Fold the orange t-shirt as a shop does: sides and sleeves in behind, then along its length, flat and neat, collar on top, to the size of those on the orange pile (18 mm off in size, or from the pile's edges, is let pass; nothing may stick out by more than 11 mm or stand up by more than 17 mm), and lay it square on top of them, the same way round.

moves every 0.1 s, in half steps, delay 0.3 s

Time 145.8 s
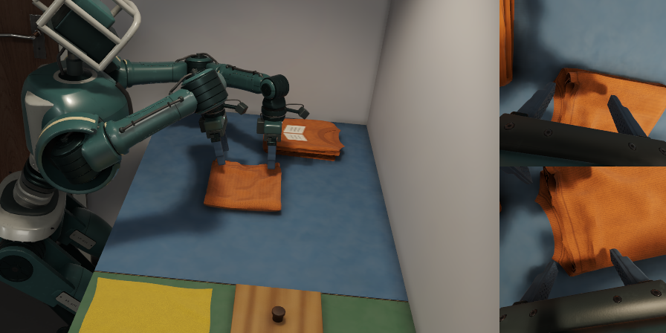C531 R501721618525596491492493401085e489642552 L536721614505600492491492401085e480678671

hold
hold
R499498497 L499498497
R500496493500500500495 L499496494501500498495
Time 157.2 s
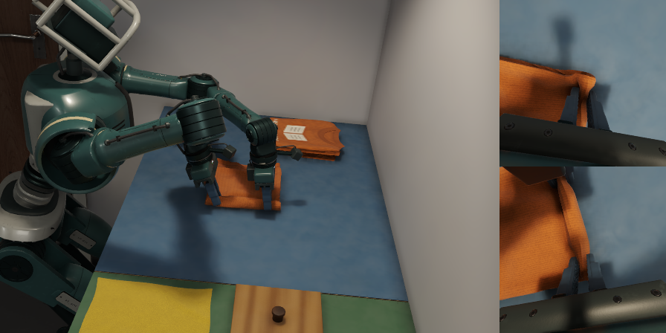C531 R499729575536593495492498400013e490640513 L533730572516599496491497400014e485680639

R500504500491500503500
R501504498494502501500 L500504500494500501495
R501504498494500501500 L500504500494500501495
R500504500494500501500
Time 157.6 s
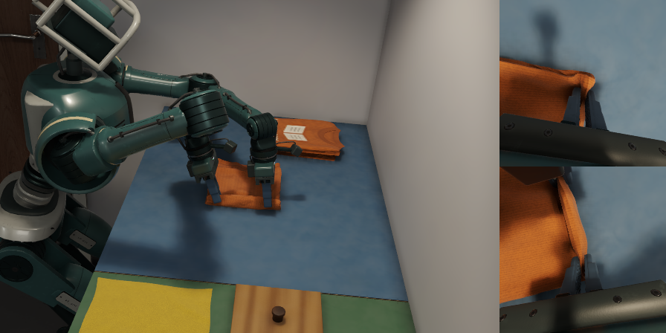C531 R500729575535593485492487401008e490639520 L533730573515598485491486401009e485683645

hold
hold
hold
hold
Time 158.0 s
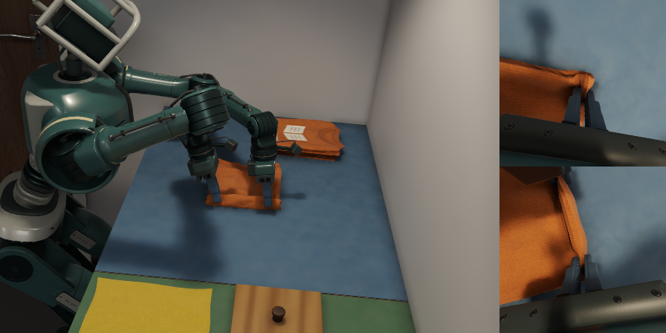C531 R500729576534592482492483402008e491639522 L533730573515597482491483402008e485684646

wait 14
R501502498 L500504500
hold
hold
hold
hold
Le501488503
Le503468502
Le503454502
Re500500500 Le502446501
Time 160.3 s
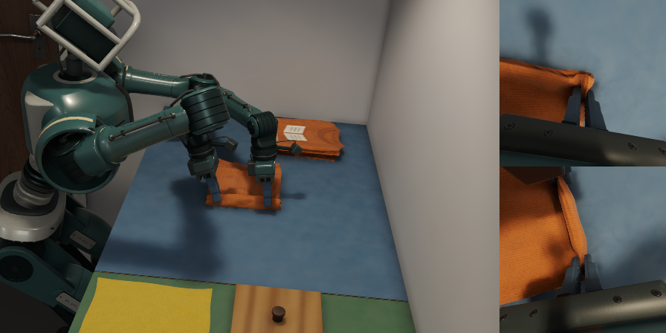C531 R500729576534592481492483402008e491639522 L533730573515597482491483402008e485684646

Le499442497
Le497444493
Le497452491
R500502500500500500500 L500502500e497464491
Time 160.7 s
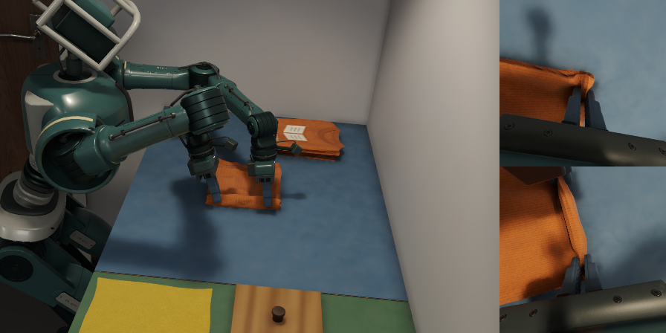C531 R500729576534592481492483402008e491639522 L533730573515597482491483402008e485675647

R500500500 L502500501502498501500
R499494502501498498500 L501496503
R501488503503500499500 L499490504504498501500
R501482506506500499500 L500482507504500501500
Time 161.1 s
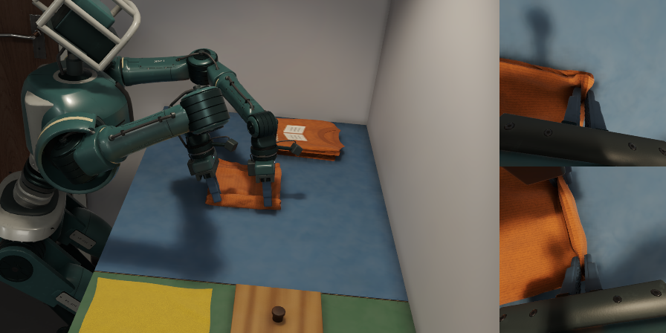C531 R500729576534592481492483402008e491639523 L533730573515597482491483402008e484665646

R500478507507500500500 L503476507507500500500
R501472510508500498500 L502470508508500498500
R502468511508500498500 L501466510510500499500
R501464513510500499500 L500464514510500499500
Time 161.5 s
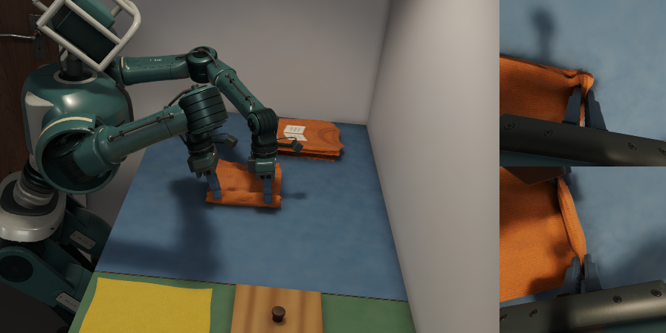C531 R500726576535592484492486401007e490638521 L533727574514598485492486401008e484663645

R501460517510500499500 L502460516510500499500
R501456520510500499500 L501458520510500499500e492468497
R502454523510500499500 L502454523510500499500
R504452527510500499500 L504452527510500499500
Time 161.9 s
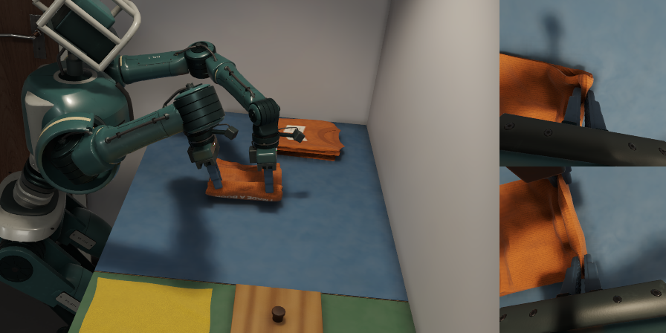C531 R500719579535593490492493401007e488635517 L533720577515599492492493401008e483659644

R504452529510500499500 L503450528510500499500
R504448534510500499500 L502448533510500499500
R502446537510500499500 L502446537510500499500
R502446540510500499500 L504446541510500499500
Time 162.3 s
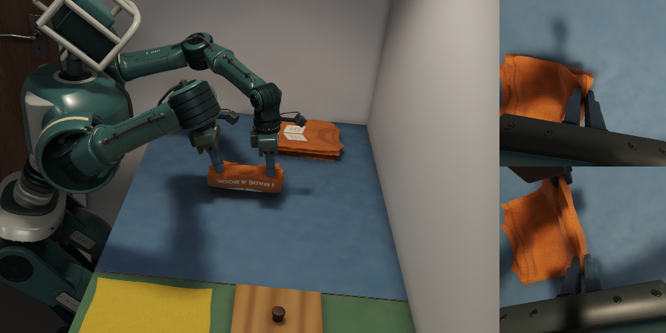C531 R500709584536593497492500400007e485632515 L534710582515599499492500400008e482653644

R504446541508500498500e488480518 L504446544508500498500e486466514
R504446544506500499500 L503446543507500500500
R503446545506500499500 L502446544506500499500
R505448547 L503448545
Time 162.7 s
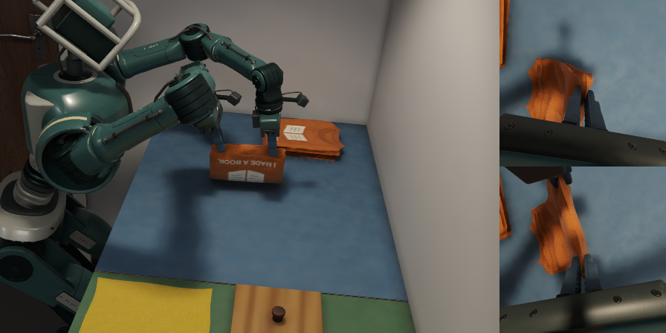C531 R501698592536593504492507401007e484630516 L534698590516599506492507401008e480647646

R505450547503500499500 L505450547504500501500e484474520
R504452548503500499500 L504450548e482470517
R504452548 L504452548e484474520
R505454547501500498500 L505454547e486482522
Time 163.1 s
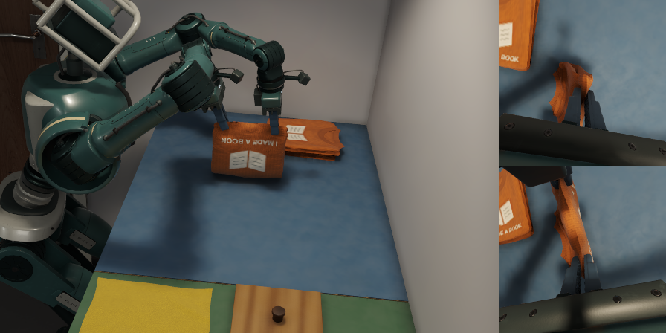C531 R502686602537593507492510401007e482626522 L535687599516598509492510401008e477641650

R504456544502500497500 L504456544503498499500
R502458537 L502458537
R502460530 L502458530
R502462526501500498500 L502462526
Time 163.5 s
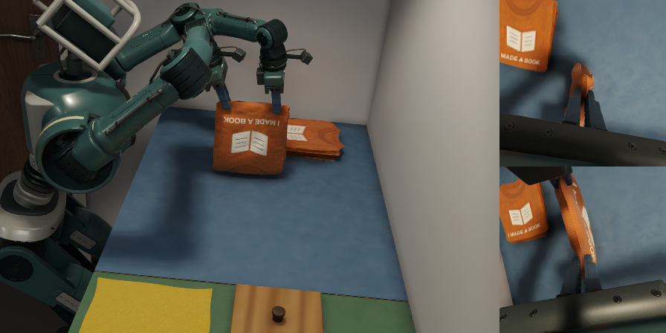C531 R503676612537592507492511401007e480623531 L536677609516598510492511401008e473636655

R503462521499500497500 L503464521498500499500
R502466516 L502466516
R501470513498500499500 L501468513499500497500
R502474508498500499500 L500476507
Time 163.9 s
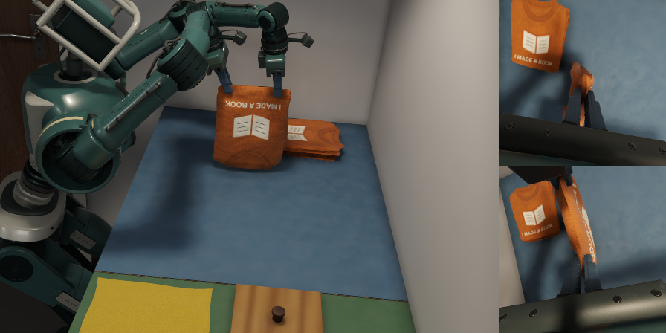C531 R503668618538592508492512401007e478621538 L536669616516598511493512401008e471633656

R501478506 L500480507498502499500
R499484504499500497500 L499486504
R499490504 L501490503
hold
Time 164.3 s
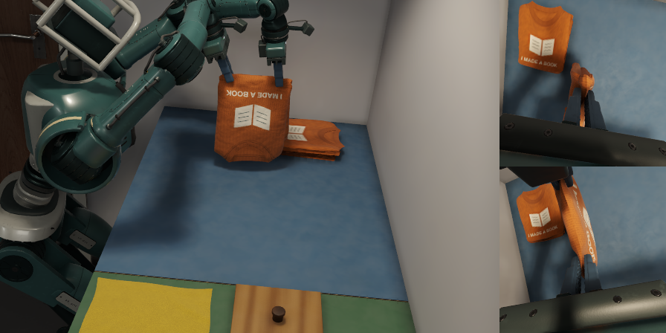C531 R503662620539592507492511401007e475620542 L536663618517598510493511401008e470632657

L500498500
hold
hold
hold
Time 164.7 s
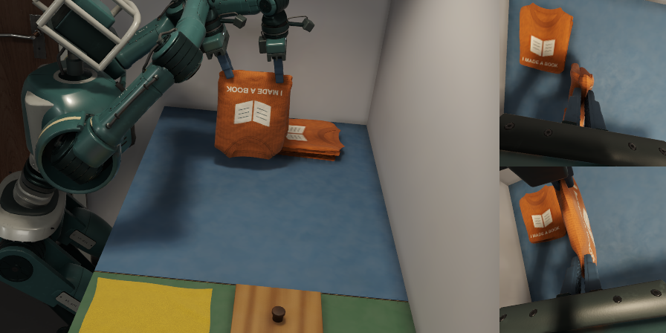C531 R503660621540591507492511401007e474619543 L536661619517598509492510401008e470631657

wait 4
Le492488497
Le487482494
Le486480493
hold
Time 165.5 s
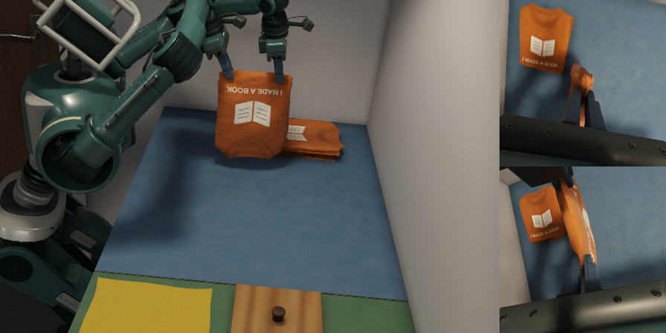C531 R503660621540591507492511401007e475619543 L536661619517598509492510401008e470631657

hold
hold
B500501502
B498504514
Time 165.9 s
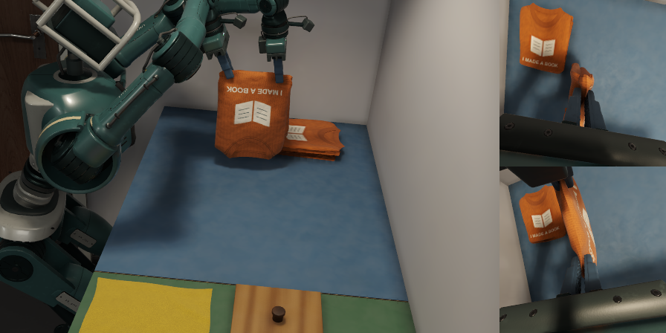C531 R503660621540591507492511401007e475619543 L536661619518598509492511401008e468628656

B496508529
B495510538
B496509534
B498505519
hold
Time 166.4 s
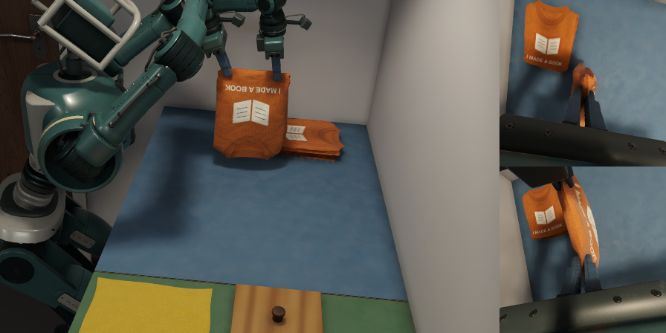C531 R501660626540591509496511401007e475619547 L534661625517598510496511401008e464628660

hold
hold
hold
hold
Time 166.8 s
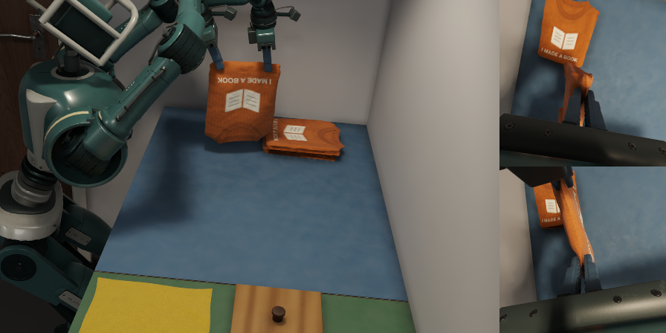C531 R496660635539591511503511401007e476619554 L530661636517598510502510401008e457628666

hold
hold
hold
Le495494497
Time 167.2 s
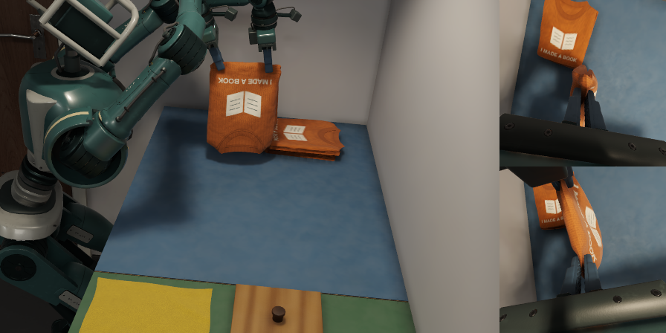C531 R497660635539591511503511401007e476619554 L530661636517598511502511401008e458628666

Le488482489
Le483474482
Le481474478
Le482474476
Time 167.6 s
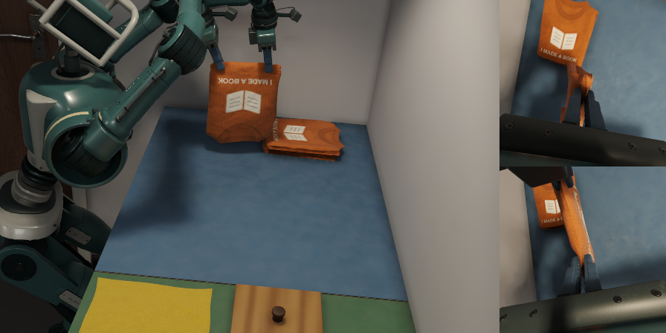C531 R497660635539591511503511401007e476619554 L530661636516598511502510401008e457627665

Le483476474
Le483478472
Le486482474
hold
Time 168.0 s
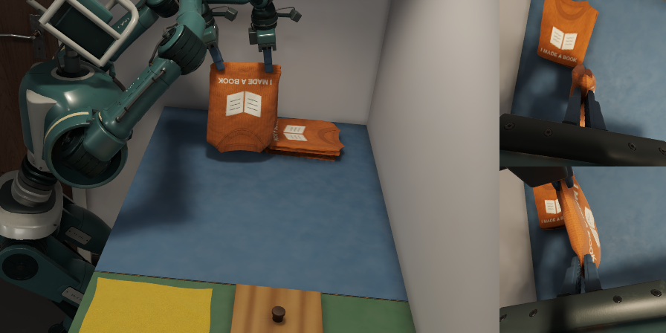C531 R497660635539591511503511401007e476619554 L530661636516598511502511401008e454622661

hold
hold
hold
hold
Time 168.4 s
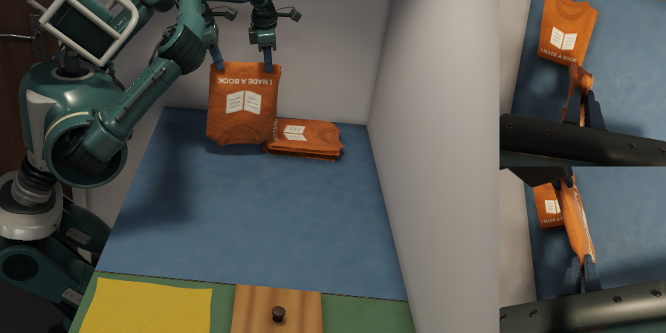C531 R497660635539591511503511401007e476619554 L530661636517598511502511401008e451619657

hold
hold
hold
hold
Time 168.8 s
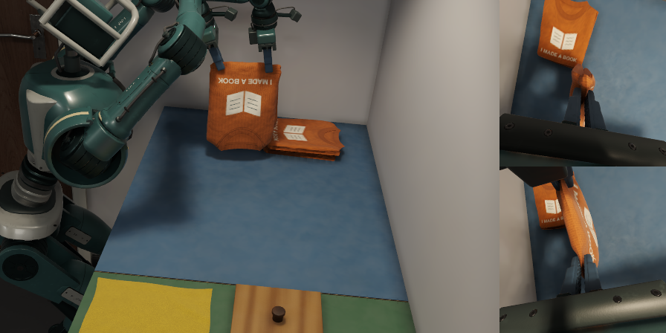C531 R497660635539591511503511401007e476619554 L530661636516598511502511401008e451619657

hold
hold
hold
hold
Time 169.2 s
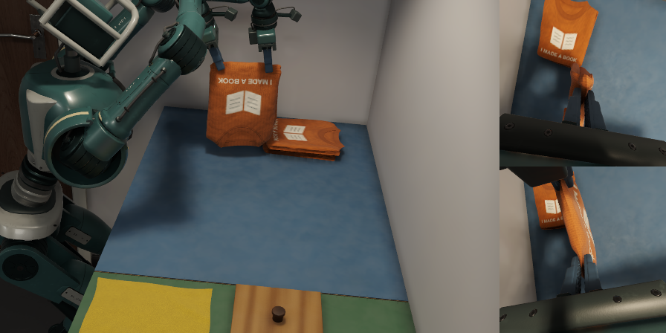C531 R497660635539591511503511401007e476619554 L530661636516598511502511401008e451619657

hold
hold
hold
hold
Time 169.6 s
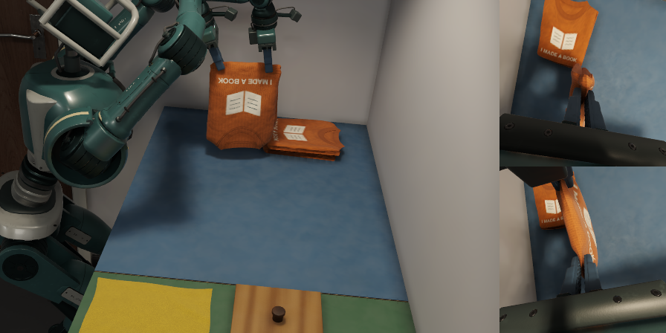C531 R497660635539591511503511401007e476619554 L530661636516598511502511401008e451619657

hold
hold
hold
hold
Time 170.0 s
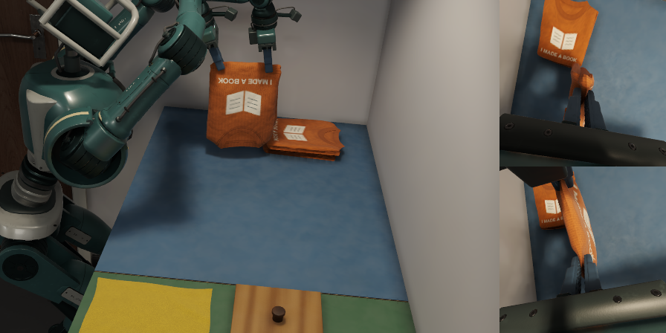C531 R497660635539591511503511401007e476619554 L530661636516598511502511401008e451619657

hold
hold
hold
R500500500500500500497 L500500500500498500500
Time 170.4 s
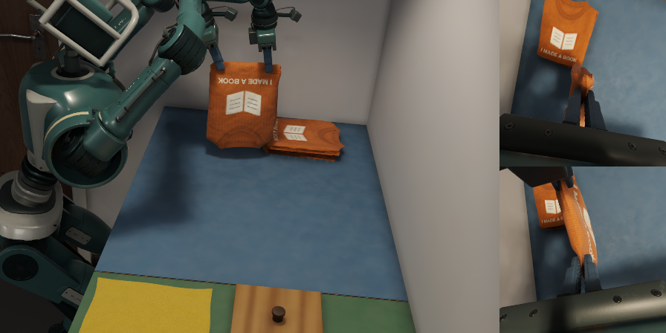C531 R497660635539591511503511401007e476619554 L530661636516598511502511401008e451619657

R502498501498498499500 L500498500498496499500
R503496499497498501497 L502496501
R503494499497498501500 L502494504497498501500e508508510
R504492501497496501500 L505492503497496501500e511512512
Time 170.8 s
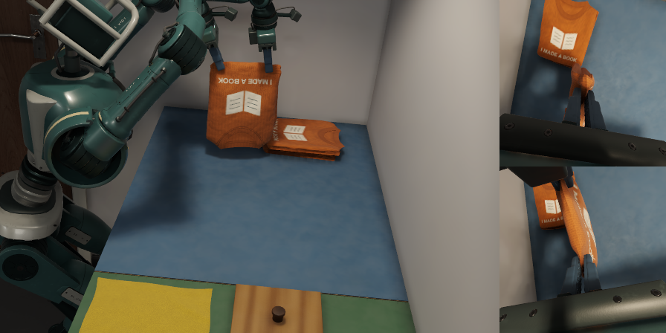C531 R497660635539591511503511401007e476619554 L530661636516598511503510401008e451619657

R506490502496496499500 L507490507496496499500e511510509
R507488500496494499500 L507488507496494499500e508510506
R507486500494494498500 L507486507494494498500e508512506
R510486499494494498500 L509486508494494498500e509512504
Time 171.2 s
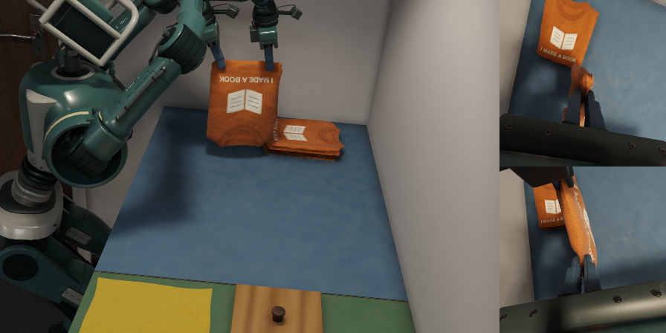C531 R498659635539592509505508400006e476619555 L531659636516598509505508400008e452620658

R512486501493492500500 L511486509491492499500e509512504
R514490500491492499500 L512490511491490499500e511512505
R515494503489490498500 L515494513491490499500e512514508
R518496502489488498500 L516496516489490498500e512514508
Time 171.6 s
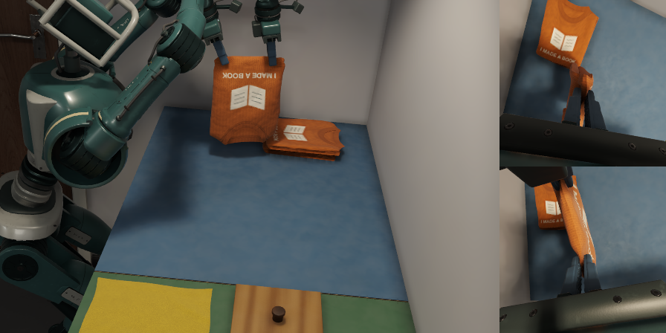C531 R499656635539592507509504401006e475619557 L532656638517598505509503400008e454622659

R519496501489488498500 L516498516489488498500e511516509
R521498502488486497500 L518496517488486497500e511518512
R522496503486484496500 L518496519488484497500
R524496504486484496500 L520496523486482496500
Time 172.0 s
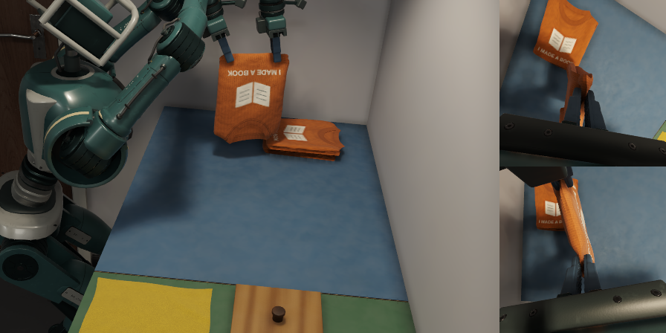C531 R503655635540592503517496402006e475620560 L535655641518598499517496402008e457625661

R527496503486484496500 L522498522484482494500
R529498503484482494500 L523498523484482494500
R531498504483480493500 L524498526484480494500
R533498505484478492500 L525498527484478492500
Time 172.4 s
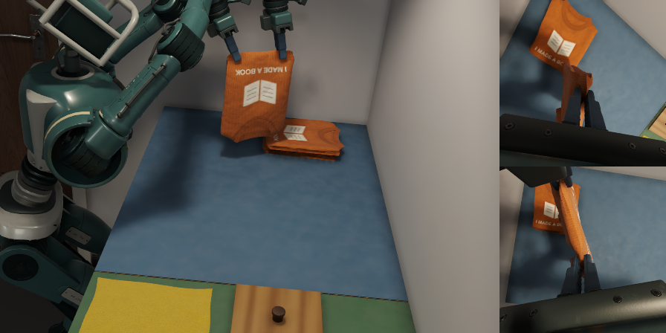C531 R508654636542591499528486405006e475621563 L540655645521597492528486405008e459628663

R534498503484478492500 L524496528484478492500
R535498505482478491500 L524498528482478491500
R539498507482476491500 L527498528482476491500
R542498506483476489500 L526498529483476489500
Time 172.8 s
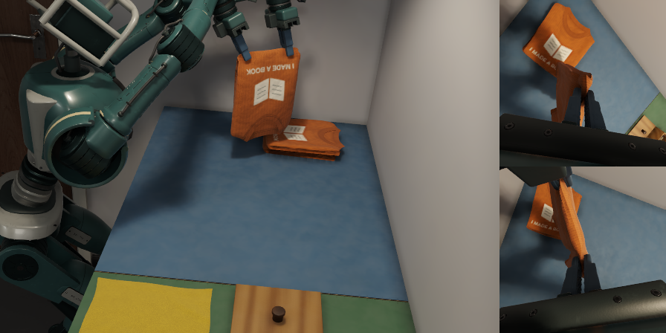C531 R515653637547588495540474412006e474623567 L545654651528595484541474413008e460631666

R543498505485476487500 L527498528483476489500
R542498506485476487500 L527498528483478486500
R543498507483476486500 L530498527483476486500
R546498507484478484500 L528498526484476484500e488498528
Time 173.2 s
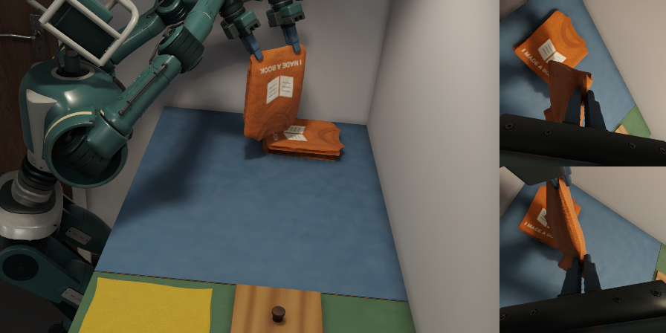C531 R523653638555583493552460424006e474625571 L550654657538590478552460425008e460633670

R546500507484478484500 L529500524484478484500e485500526
R546500507487478484500 L528498523485480483500e487500530
R546500507487478484500 L528500523487480484500
R547500505488480482500 L529500522487480484500
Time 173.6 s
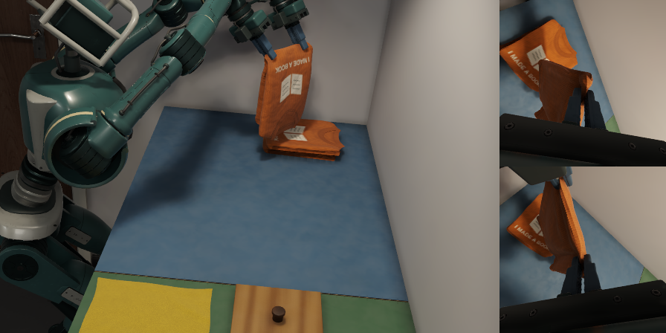C531 R532653639564576494558446439006e475627572 L556654662551583475559446440008e458634676

R546500507486480481500 L530500520485480483500
R546500507486480481500 L530500520486480481500
R547500505488480482500 L530502520489480481500
R549502506491480482500 L530502520489480481500
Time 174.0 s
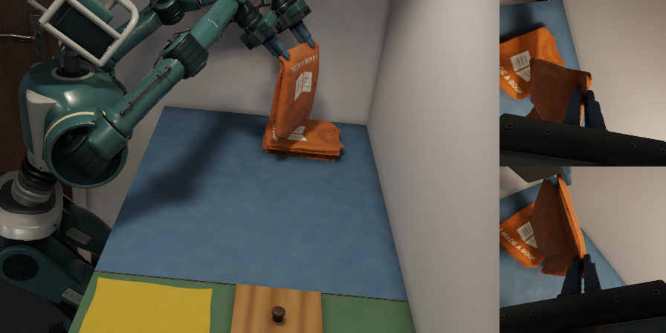C531 R542653641574567498559434454006e477629572 L562654667563573476559434455008e455635682

R549504506491480482500 L531502518489482481500
R548504508491480482500 L529502517491482482500
R546502507492482480500 L529504517491482482500
R546502507492482480500 L529502515491484482500
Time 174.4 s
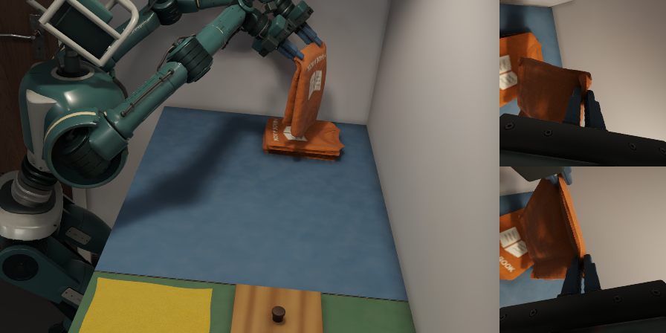C531 R552654642582557504555423469006e479631571 L569654671576562480555422469007e453636687

R545504508492482480500 L529502515491484482500
R546504507493484481500 L529504515493484481500
R544504506495484482500 L528504512493484481500e507508497
R543502505495484482500 L528504512495486482500e509512497
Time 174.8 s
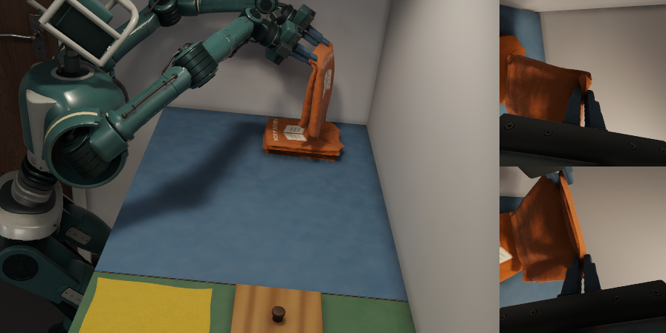C531 R562654644588545512547414481006e482634569 L575655674586550486547414481007e453638688

R542502506495486482500 L528504512495486482500e512510493
R539504507495486482500 L525502512495486482500e514506490
R538504508497486483500 L525504512495486482500e514506486
R537504506497488483500 L527506511497488483500
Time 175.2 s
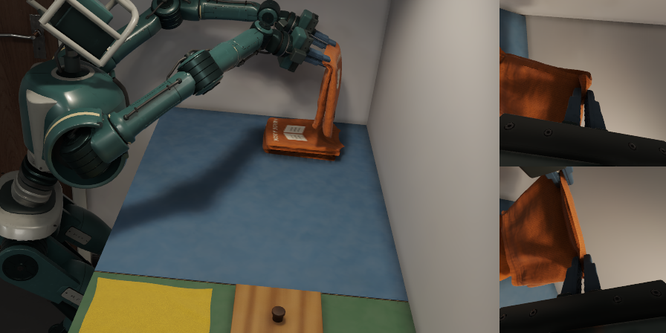C531 R572655645592534521537408489006e485637567 L581656677593537494537408489007e455640688

R535504505497488483500 L525504510497488486500
R533504505498488484500 L522500510497488486500e516498472
R531502504499490487500e516528498 L520500506497490486500e516508480
R531502504499492487500 L521506505496492488500e517522490
